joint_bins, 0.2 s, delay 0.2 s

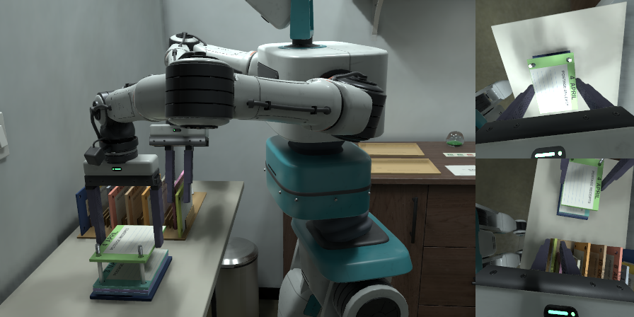R joints 104 39 -104 129 90 -60 16, 346 -40 98, 9 33 -94, 97 -26 0, 26. L joints 105 32 -108 102 101 -78 -39, 448 126 84, -1 0 -100, 96 -27 -1, 104. Torso joints 374. Base. Camera 360 1019 505, -14 -95 -29, -99 15 -3

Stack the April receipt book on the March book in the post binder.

128 128 128 128 128 128 128 0 123 128 124 126 125 134 127 243 128 128 128 128
